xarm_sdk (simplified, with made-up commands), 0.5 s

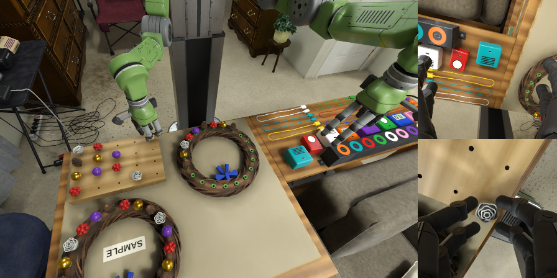R 380 -308 77, 0 0 -100, -89 -46 0, 20, tips 18 -18 147, 18 18 147, -18 17 146, -18 -18 146. L 643 227 257, 0 0 -100, 19 -98 0, 126, tips 18 74 147, 18 -74 147, -18 -74 147, -18 74 147. Base. Camera 833 -258 627, -54 22 -81, 30 95 6
right.set_servo_cartesian([380.2, -308.4, 77.1, -179.9, 0.2, -62.7])
right.set_gripper_position(136)
right.move_thumb(18.0, -18.2, 146.7)
right.move_index(18.4, 18.0, 146.7)
right.move_middle(-18.4, 17.4, 146.1)
right.move_ring(-18.4, -17.6, 146.3)
left.set_servo_cartesian([643.5, 227.2, 256.9, -179.7, 0.0, 11.0])
left.set_gripper_position(850)
left.move_thumb(18.4, 74.0, 146.6)
left.move_index(18.4, -74.1, 146.5)
left.move_middle(-18.4, -74.1, 146.5)
left.move_ring(-18.4, 74.1, 146.5)
base.move(0.0, 0.0, 0.0)

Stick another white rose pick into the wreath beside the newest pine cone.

right.set_servo_cartesian([379.7, -307.9, 66.5, -179.8, 0.1, -62.8])
right.set_gripper_position(28)
right.move_thumb(18.0, -9.3, 146.7)
right.move_index(18.4, 9.4, 146.7)
right.move_middle(-18.4, 10.7, 146.2)
right.move_ring(-18.4, -10.9, 146.3)
left.set_servo_cartesian([643.3, 227.1, 256.9, -179.7, 0.0, 11.0])
